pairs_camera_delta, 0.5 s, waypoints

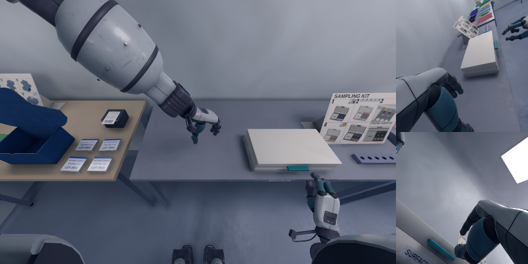R 485 207 563, 30 -51 80, 1 -84 -54, 12, tips 21 35 153, 23 81 154, 9 54 93. L 33 17 594, -2 66 75, -84 39 -37, 82, tips 21 -7 153, 30 -109 155, 5 -109 154. Base. Head 0 50. Camera 673, 0 -64 -77

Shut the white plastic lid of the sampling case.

R: position x=+8 y=-31 z=-45 rotation rx=-12.4 ry=-0.2 rz=-0.2 grip=+20 thumb thumb_x=+0 thumb_y=-15 thumb_z=+0 index index_x=-1 index_y=+14 index_z=+0 middle middle_x=+0 middle_y=+0 middle_z=+0 | L: position x=-49 y=+6 z=-30 rotation rx=-1.3 ry=-6.9 rz=-5.7 grip=+28 thumb thumb_x=+0 thumb_y=+14 thumb_z=+0 index index_x=+0 index_y=-14 index_z=+0 middle middle_x=+0 middle_y=-14 middle_z=+0 | base forward=+0 left=+0 turn_left=+0.0 | head pan=-0.1 tilt=+0.0
